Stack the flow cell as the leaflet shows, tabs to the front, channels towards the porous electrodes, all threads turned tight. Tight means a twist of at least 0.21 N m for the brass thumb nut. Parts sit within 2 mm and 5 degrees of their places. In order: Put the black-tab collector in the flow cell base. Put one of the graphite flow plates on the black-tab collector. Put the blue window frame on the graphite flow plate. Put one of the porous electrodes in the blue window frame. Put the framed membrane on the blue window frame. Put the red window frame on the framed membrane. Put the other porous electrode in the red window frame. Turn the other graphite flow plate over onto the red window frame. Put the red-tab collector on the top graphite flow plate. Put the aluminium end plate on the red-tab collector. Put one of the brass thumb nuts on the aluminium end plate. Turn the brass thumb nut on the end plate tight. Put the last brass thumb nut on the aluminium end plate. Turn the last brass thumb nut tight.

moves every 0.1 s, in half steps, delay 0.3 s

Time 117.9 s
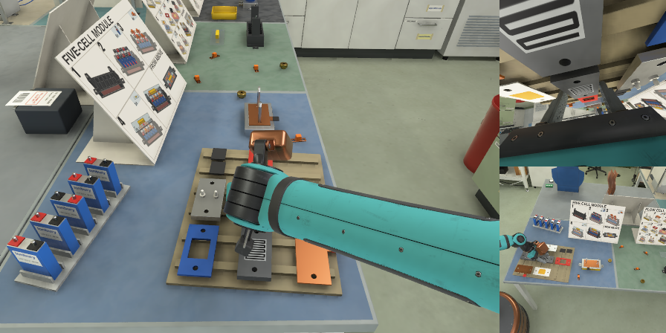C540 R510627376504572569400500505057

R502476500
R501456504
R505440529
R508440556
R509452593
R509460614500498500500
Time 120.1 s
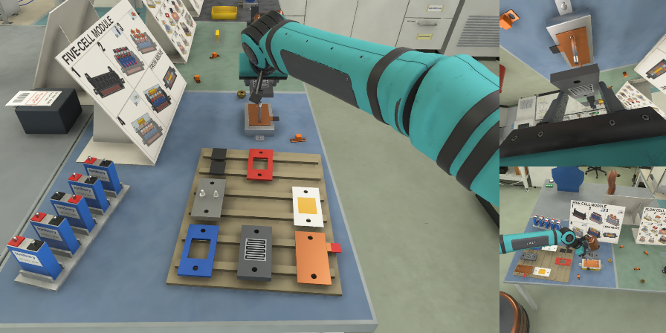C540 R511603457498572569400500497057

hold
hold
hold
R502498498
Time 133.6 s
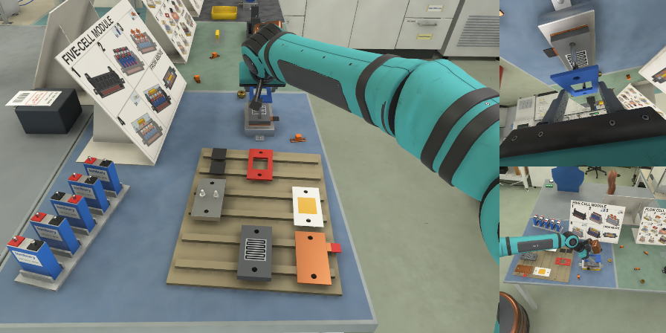C540 R511608459498572570400500497057

R502510498
R502510498
R502510498
R502510498
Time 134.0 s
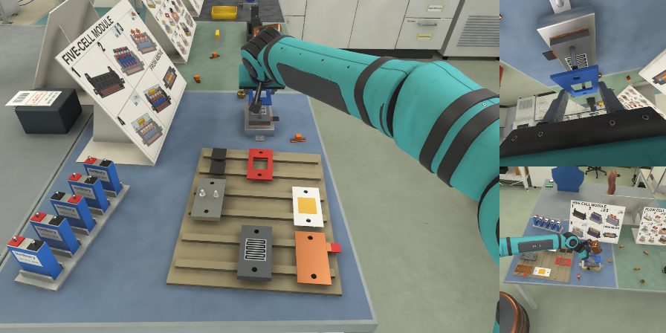C540 R511610459498572570400500497057

R502510498
R502510498
R502510498
R502510498
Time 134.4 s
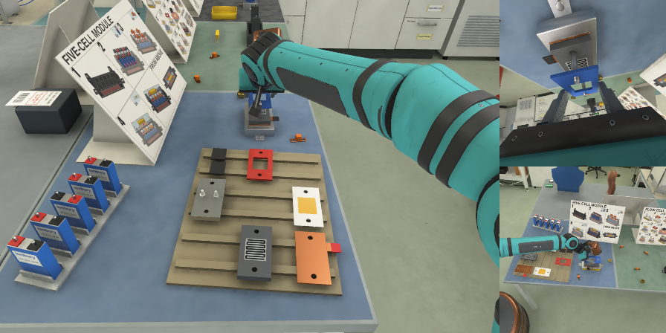C540 R511612459498572570400500497057

R502510498
R502510498
R502510498
R502510498
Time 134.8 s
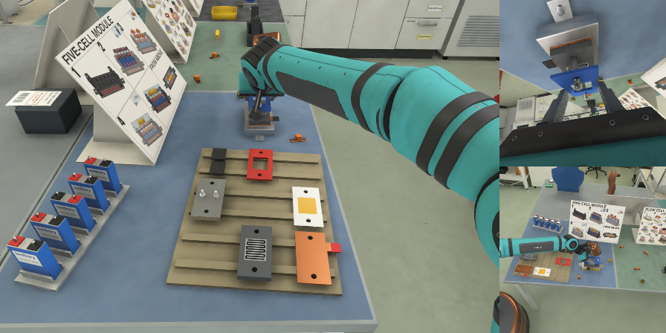C540 R511615459498572570400500497057

R502512498
R502512498
R502510498
R502510498
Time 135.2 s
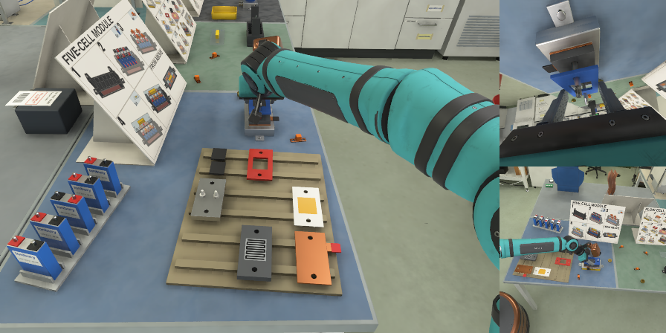C540 R511617459498572570400500497057

R502510498
R500510498
R500508498
hold
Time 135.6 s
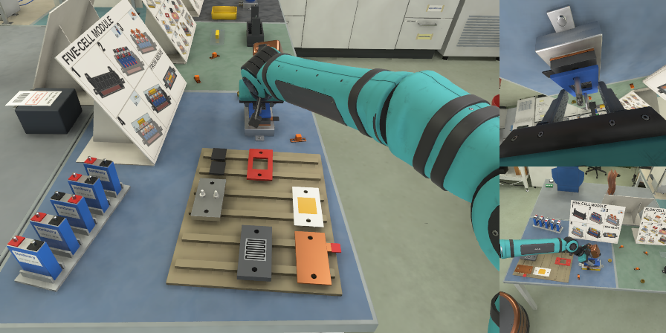C540 R511620459498572570400500497057

hold
hold
R502498498500500500511
hold
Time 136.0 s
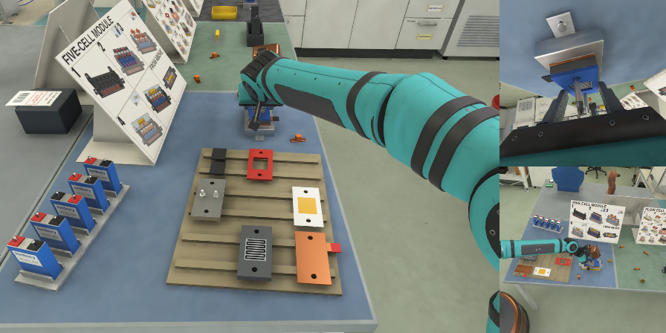C540 R511621459498572570400500497057

hold
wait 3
R503480496
R503462494500500500495
R504440480
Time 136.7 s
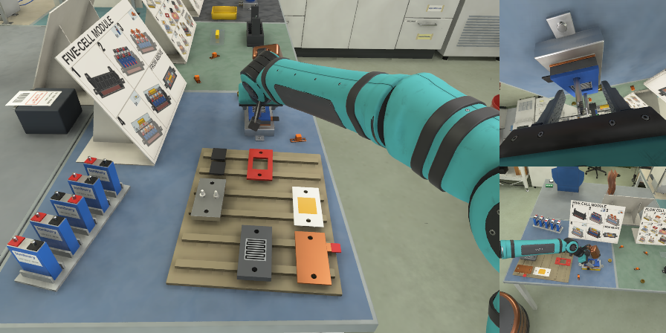C540 R511621459498572570400500497068

R503432464498500500490
R499434433
R493446409496500501497
R478468392494500501500
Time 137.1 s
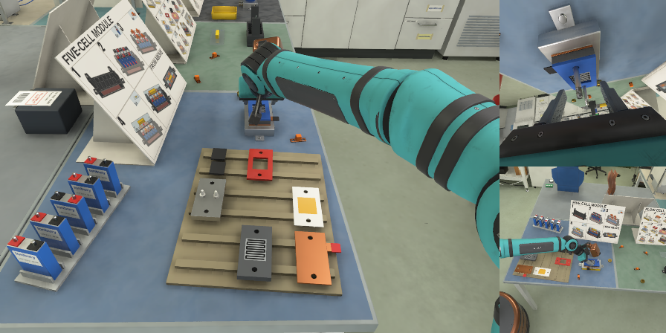C540 R511614457498572569400501497055

R460488391494502501500
R443508393494504499500
R436518396496506499500
R436518396496506501500
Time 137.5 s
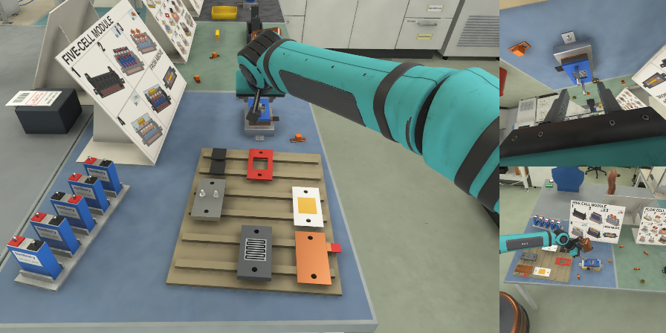C540 R508607440498574567400500497052

R441514395496506501500
R446506390494506501500
R450504391492506500500
R459504396492506500500
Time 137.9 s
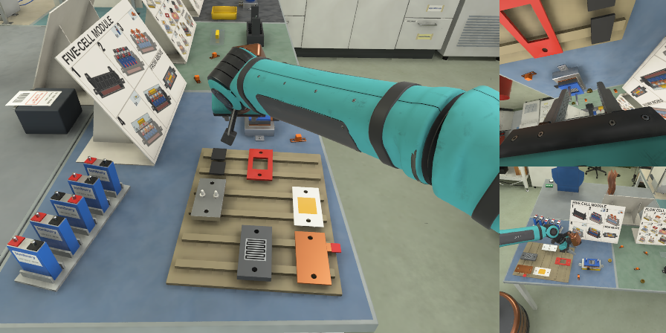C540 R496610421501575566400500501052

R466510414492504500500
R480520447
R488526477496502501500
R498520498
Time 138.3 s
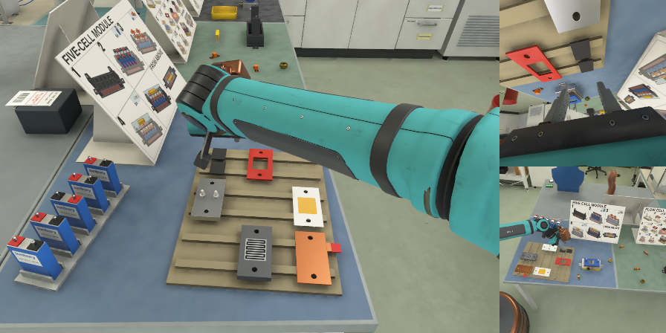C540 R488612404503578563400500504052

R500510500
hold
hold
hold
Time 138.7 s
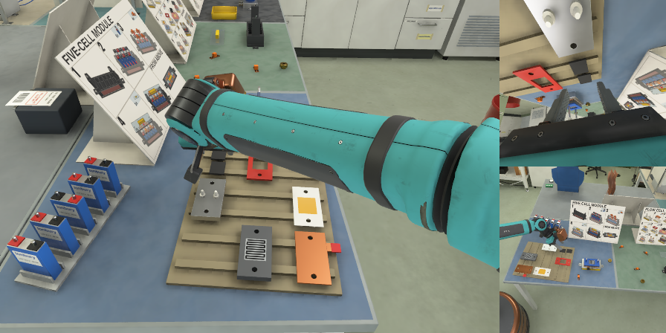C540 R486616401503579561400500505052

R503514505
R502532511
R502546513
R502544509
R502538502
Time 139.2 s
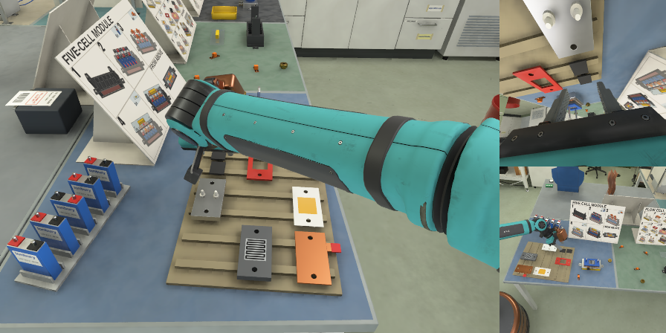C540 R486616401503579561400500505052

R502530500
R502520498
hold
hold
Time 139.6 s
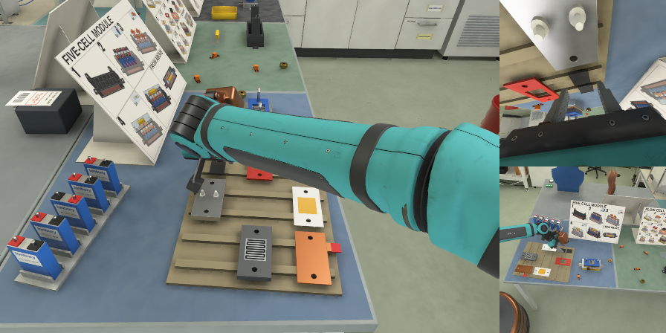C540 R486625403503579561400500505052

hold
hold
R502498498500500500479
hold
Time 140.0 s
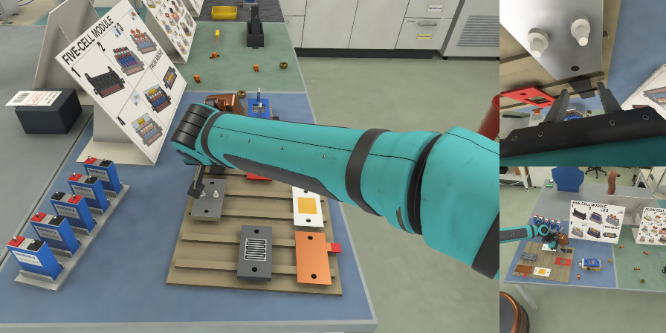C540 R486627403503579561400500505052

hold
hold
hold
hold
R502478500
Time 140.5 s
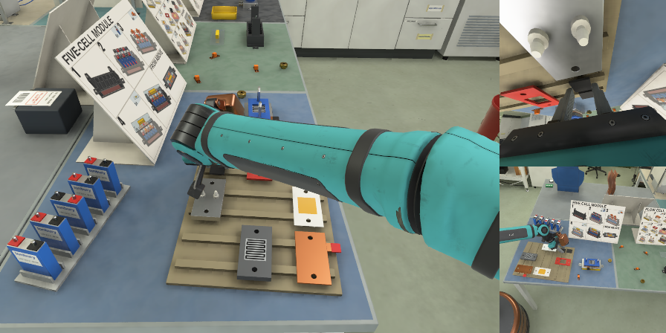C540 R487627403503579561400500505033

R504460503
R511442518
R521440539
R534448568500502500500
R542456589
R548458601
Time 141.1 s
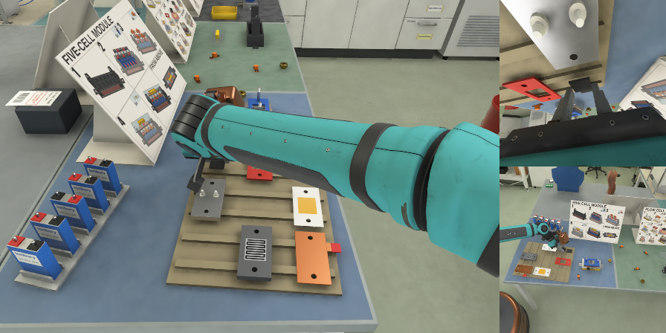C540 R487621405503579561400500505033

R549452605500500500500
R548444601500498500500
R546436598500496500500
R543432596502494500500
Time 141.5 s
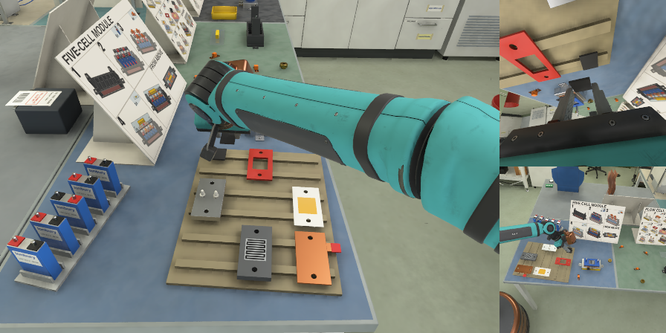C540 R494613420504579561400500506033

R543432596502492500500
R544452598502492500500
R546476600502492500500
R542514587504494501500
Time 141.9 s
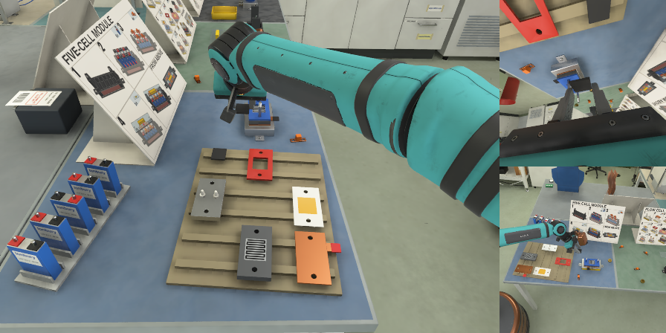C540 R501604436502580560400500504033

R534540568504494501500
R523556541
R514558521
R507560507
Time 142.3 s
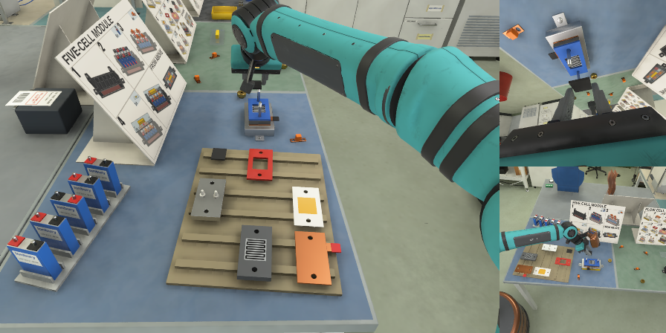C540 R509600455499579561400500499033

R504558501
R502550498
R502542498
R502524498
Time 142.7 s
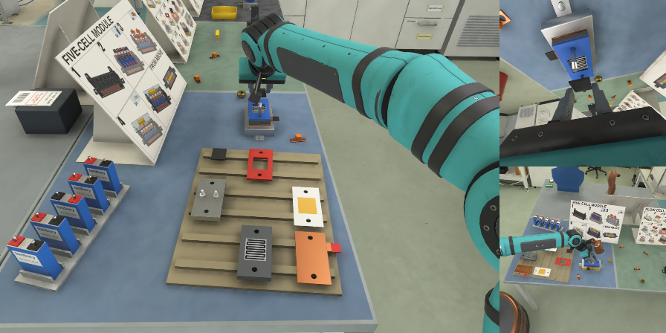C540 R511611459498579562400500497033

hold
hold
hold
hold
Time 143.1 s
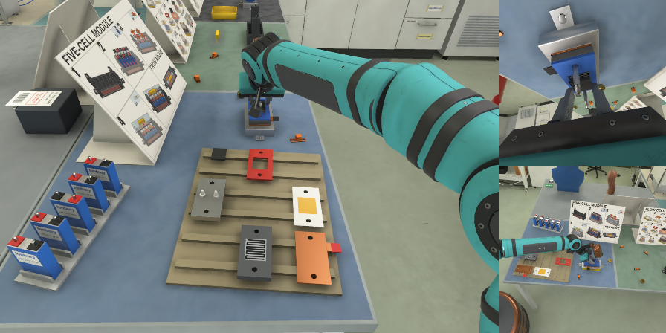C540 R511618459498579562400500497033

R500498498
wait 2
R500498498
hold
R501502496
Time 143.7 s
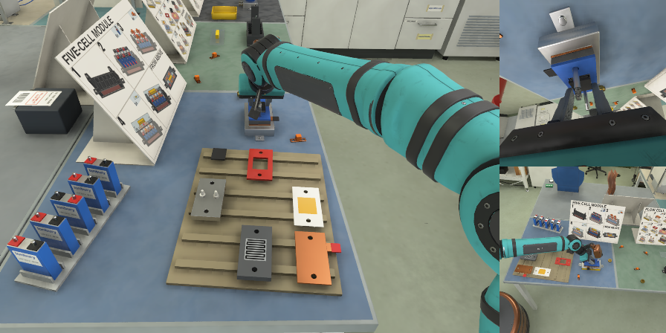C540 R511619459498579562400500497033

R500502498
R500504498
R502504498
R502504498
R502502498500500500497
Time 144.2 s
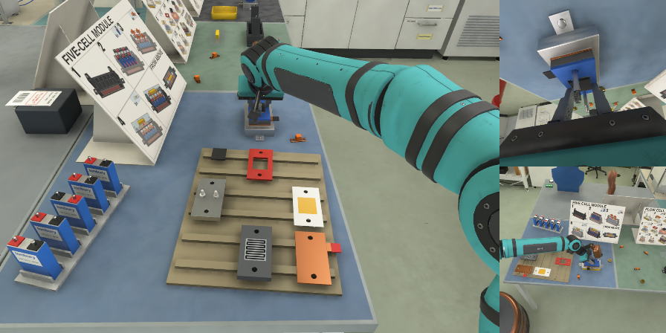C540 R510620459498579562400500497033

hold
hold
R502496498
hold
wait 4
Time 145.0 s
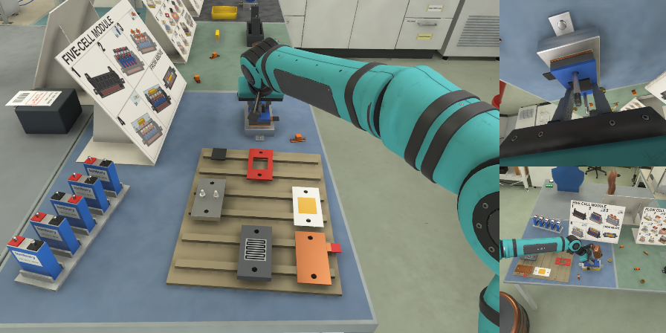C540 R511620459498579562400500497033

R500498498500500500511
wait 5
R502478498
R503460493500500500505
R507444475502500500500
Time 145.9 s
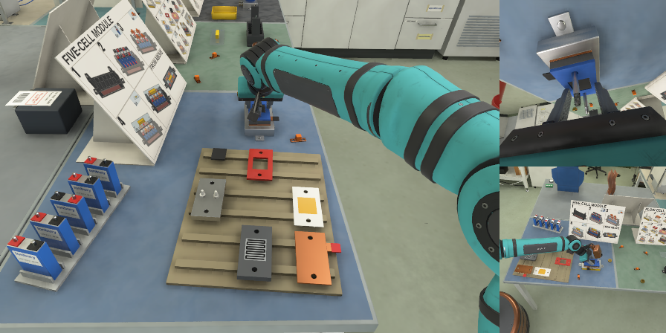C540 R510620459499579562400500498044

R510442449502500500515
R513454419504500501500
R516466395506502501508
R519478379506502499500
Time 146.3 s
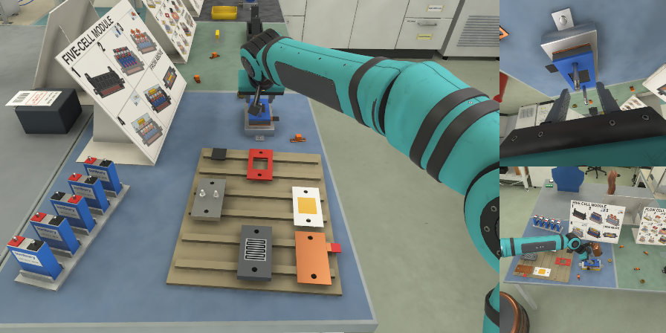C540 R511613455499578562400500497059

R522480376506502501506
R526486377504502501500
R530490377504504501503
R536498377
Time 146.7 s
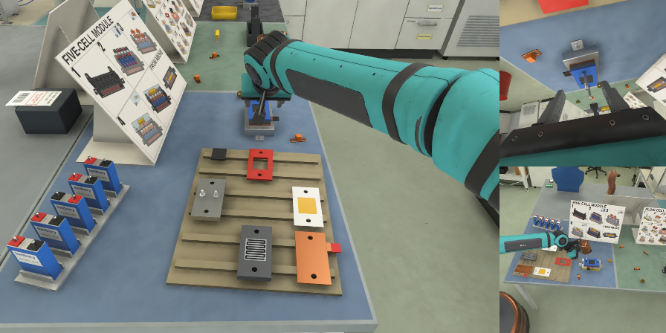C540 R514608436499576565400500498073

R540502377502504498500
R545508380
R547510383502504500500
R545510382502504500500
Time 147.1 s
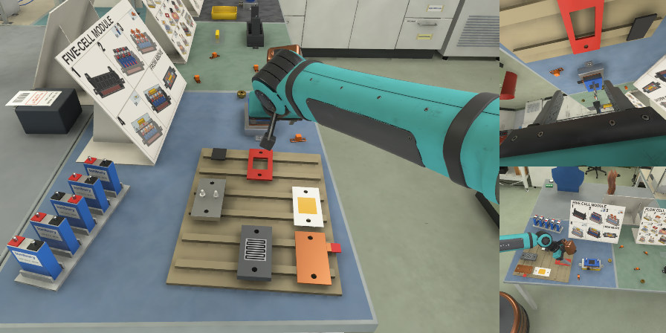C540 R519608415500574567400500500076

R545510380502504500500
R544508378502504500500
R541508382
R537512391502504500500
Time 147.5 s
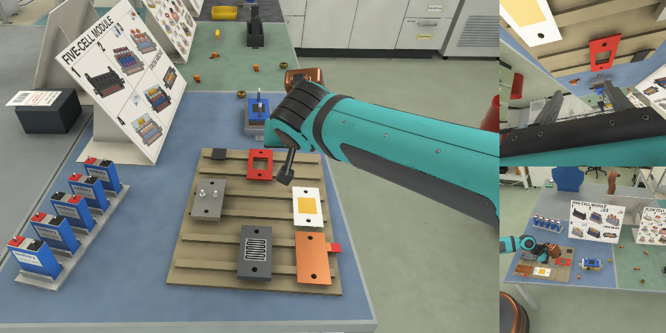C540 R527610394502573569400500503076

R531518410
R523526445
R512528478
R507522497
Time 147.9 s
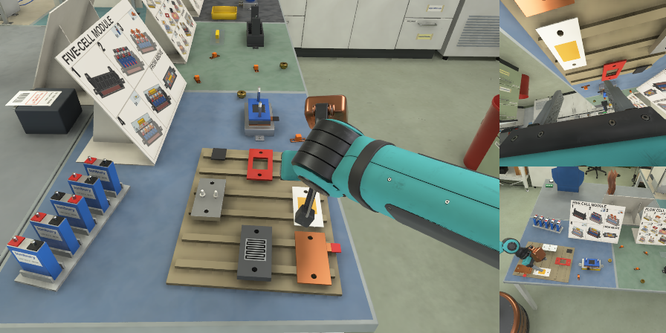C540 R534612375503572570400500505076

hold
hold
R502498498
hold
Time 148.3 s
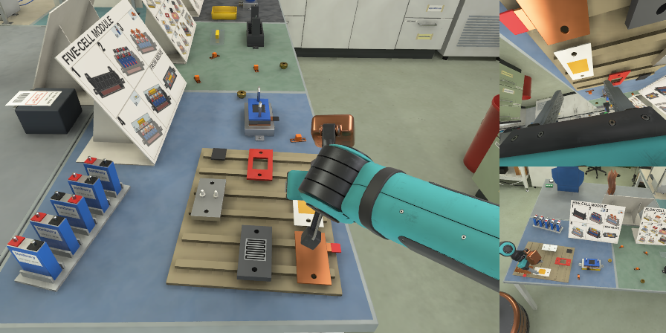C540 R535616372503572569400500505076

R502502500
R501516506
R502532513
R499544514
R502544511
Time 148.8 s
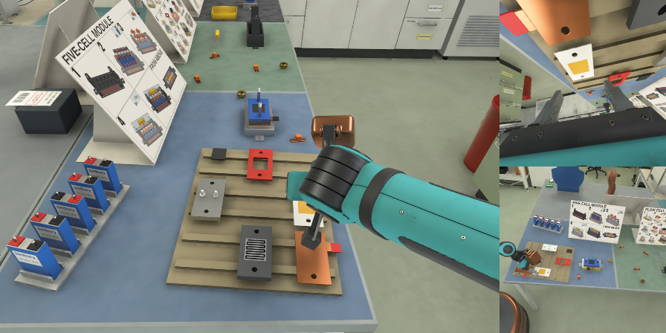C540 R535617372503572569400500505076

R501540504
R502532502
R502520498
R502508498
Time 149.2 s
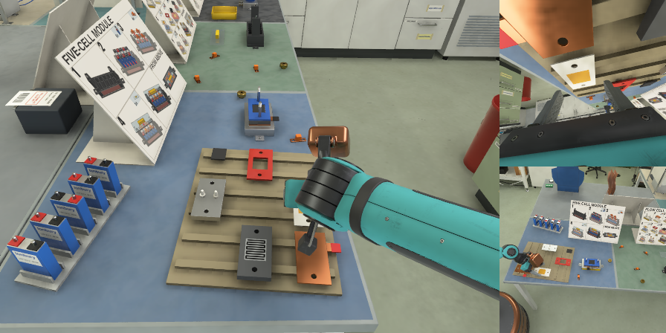C540 R535625375503572569400500505076

hold
hold
R502498500500500500477
hold
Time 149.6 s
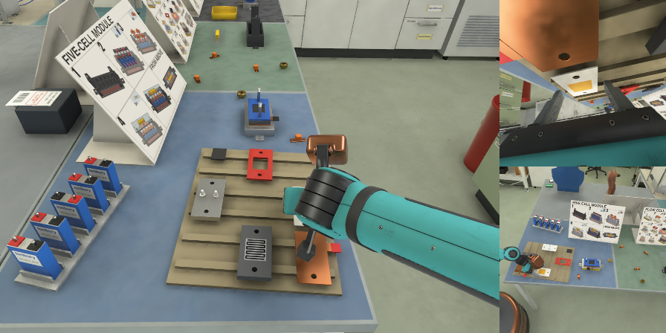C540 R535628375503572569400500505076

hold
hold
hold
R502498498500500500495
hold
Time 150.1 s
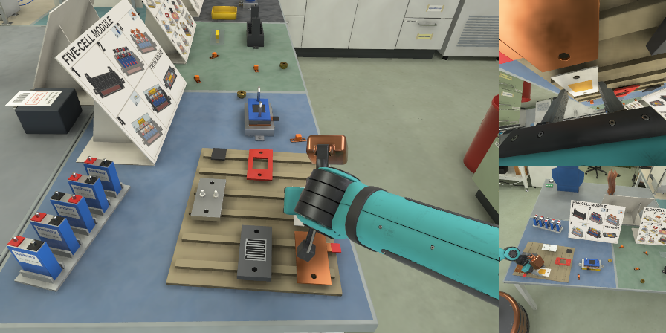C540 R535628375503572569400500505057

hold
R502478500
R499460504
R494444523
R485444546
R475454579500498500500
R466466601498496500500
R464474615
